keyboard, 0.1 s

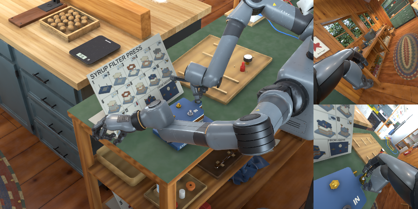R 136 1160 1406, 1 100 -1, 31 0 95, 24, tips 4 23 123, 25 66 123, 6 63 128, -13 40 63. L -191 1029 1039, -43 90 1, 90 43 -9, 46, tips 17 -15 124, 26 -78 125, 6 -78 125, -13 -40 67. Base. Camera 1294, -2 65 76, 100 3 0

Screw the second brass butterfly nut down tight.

R> d1 r8 s1 z32 thumb 3 -6 0 index 1 10 -1 middle 0 4 -1 L> s1
